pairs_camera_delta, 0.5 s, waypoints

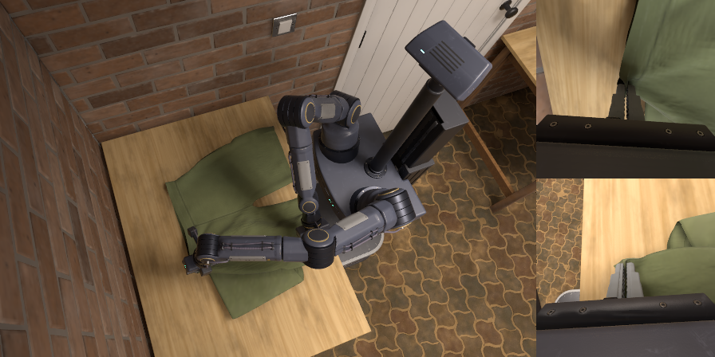R 173 264 1446, 19 85 49, -93 32 -20, 4. L -235 301 1358, -29 45 84, 87 -24 43, 3. Base. Camera 1448, 6 -39 -92

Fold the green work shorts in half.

R: position x=-6 y=-27 z=-13 rotation rx=+0.6 ry=+0.3 rz=-0.1 grip=-1 | L: position x=-3 y=-11 z=-6 rotation rx=+2.0 ry=-4.1 rz=-4.8 grip=-3 | base forward=+0 left=+0 turn_left=+0.0
